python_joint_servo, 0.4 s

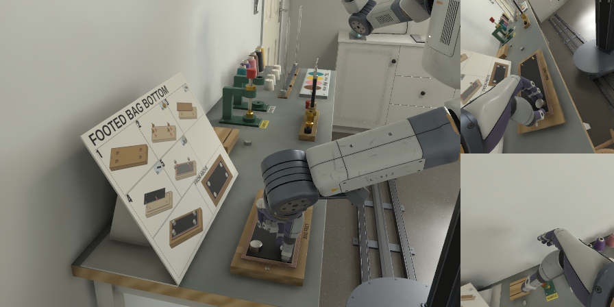R joints 39 64 4 116 -113 84 -91, 544 -362 459, 49 66 -57, 75 -65 -11, 96, tips 15 -12 123, 21 106 124, 4 106 125, -13 107 122, -28 104 102. L joints 64 63 -86 64 127 -73 -103, 505 434 43, -1 0 -100, 0 100 0, 22, tips 14 -29 124, 24 -66 125, 6 -66 126, -10 -43 56, -22 -42 51. Torso joints 781. Base. Camera 576 1036 515, 5 -90 -43, -100 -6 2
right.servo_j([0.683, 1.111, 0.063, 2.032, -1.970, 1.464, -1.587])
right.gripper.move(0.096)
right.move_thumb(0.015, -0.012, 0.123)
right.move_index(0.021, 0.106, 0.124)
right.move_middle(0.004, 0.106, 0.125)
right.move_ring(-0.013, 0.107, 0.122)
right.move_little(-0.028, 0.104, 0.102)
left.servo_j([1.121, 1.103, -1.497, 1.110, 2.214, -1.269, -1.802])
left.gripper.move(0.022)
left.move_thumb(0.014, -0.029, 0.124)
left.move_index(0.024, -0.066, 0.125)
left.move_middle(0.006, -0.066, 0.126)
left.move_ring(-0.010, -0.043, 0.056)
left.move_little(-0.022, -0.042, 0.051)
torso.move(0.781)
base.move(0.000, 0.000, 0.000)

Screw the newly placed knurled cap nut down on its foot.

right.servo_j([0.681, 1.111, 0.062, 2.031, -1.972, 1.462, -1.587])
left.servo_j([1.086, 1.332, -1.570, 1.495, 2.108, -0.628, -1.030])
left.move_index(0.024, -0.065, 0.125)
left.move_middle(0.006, -0.067, 0.126)
left.move_ring(-0.010, -0.042, 0.058)
left.move_little(-0.022, -0.041, 0.052)
